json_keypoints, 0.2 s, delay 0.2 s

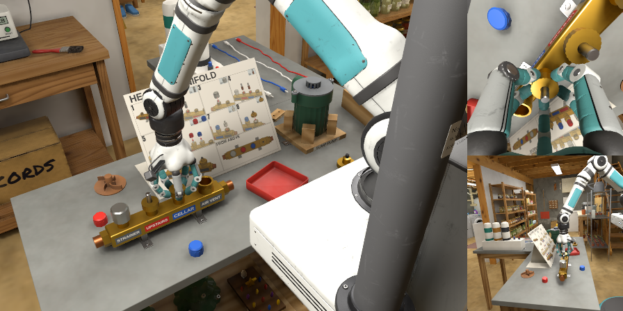R 534 185 106, 1 0 -100, 96 -29 1, 35, tips 0 -25 146, 24 -6 146, 14 21 146, -17 20 146, -24 -10 146. Base. Camera -226 468 783, 70 -41 -59, -53 -85 -4
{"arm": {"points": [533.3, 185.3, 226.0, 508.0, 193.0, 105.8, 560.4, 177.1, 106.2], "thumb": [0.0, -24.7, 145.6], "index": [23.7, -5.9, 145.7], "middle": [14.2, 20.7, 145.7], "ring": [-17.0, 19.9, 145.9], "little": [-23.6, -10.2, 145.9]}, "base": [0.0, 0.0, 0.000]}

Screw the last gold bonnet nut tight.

{"arm": {"points": [534.2, 183.3, 226.8, 526.7, 201.4, 106.8, 543.4, 165.1, 106.9], "thumb": [0.0, 1.0, 129.1], "index": [-12.3, 5.5, 119.6], "middle": [-10.0, -8.3, 118.7], "ring": [8.5, -9.4, 118.9], "little": [11.5, 5.5, 118.9]}, "base": [0.0, -0.3, 0.000]}
